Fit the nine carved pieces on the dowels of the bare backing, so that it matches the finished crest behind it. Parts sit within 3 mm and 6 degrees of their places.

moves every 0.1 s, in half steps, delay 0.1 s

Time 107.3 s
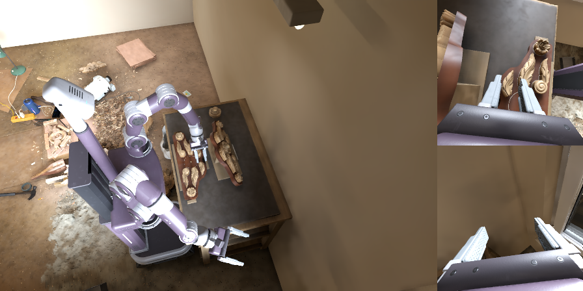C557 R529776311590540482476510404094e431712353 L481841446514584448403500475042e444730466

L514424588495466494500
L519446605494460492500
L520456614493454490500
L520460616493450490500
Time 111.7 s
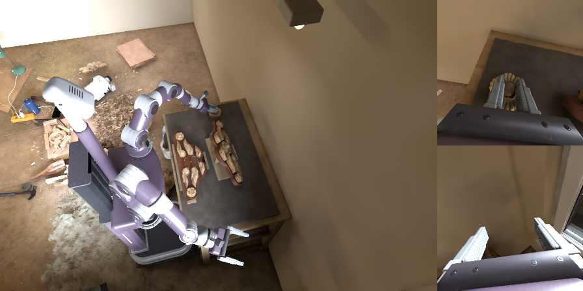C557 R529776311590540482476510404094e431712353 L502861555576562520525500403025e437769510

hold
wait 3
L499484498
L499468498
L499444498
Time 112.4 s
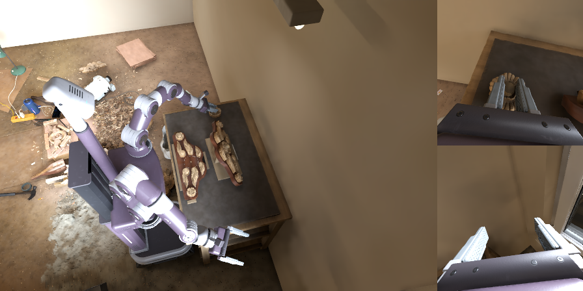C557 R529776311590540482476510404094e431712353 L502860555576562520525500403025e437768510

L496424495
L493406480499508498500
L487398458499516498500
L478404432500524500500
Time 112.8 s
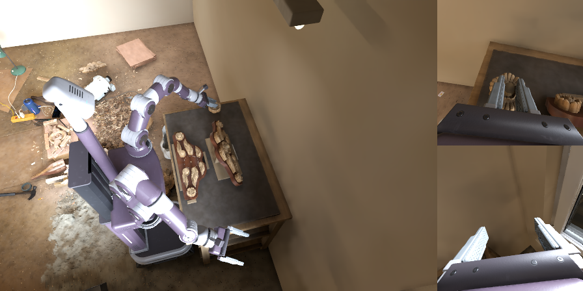C557 R529776311590540482476510404094e431712353 L500841551577561516520500402025e433751505

L470418411500528500500
L466426401500532500500
L465428400500536500500
L464432398498540501500
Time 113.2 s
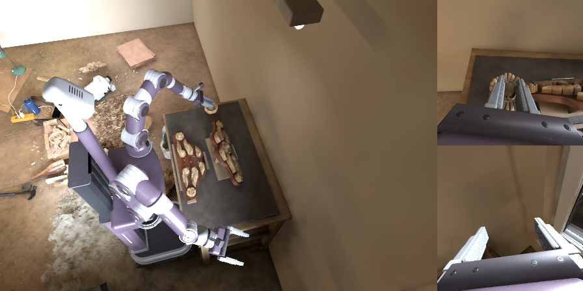C557 R529776311590540482475510404094e431712353 L494825532579562500499501400025e427735495

L463440394497544500500
L460454386497548500500
L460472386500548500500
Re500502500 L466492404500540500500e499474491
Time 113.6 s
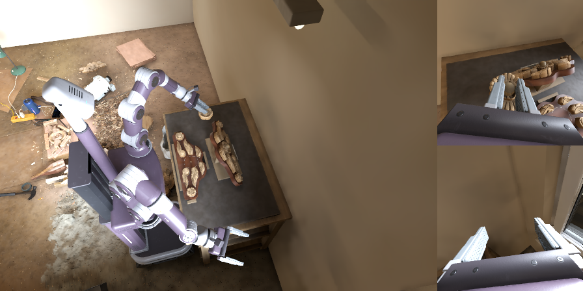C557 R529776311590540482475510404094e431712353 L486816509575562475468501405025e422726486

Re500504500 L474508430498530501500e513478518
Re500504500 L479514446497526500500e521482532
Re500502500 L481516450499522498500e520488528
L476528436500526500500e521502522
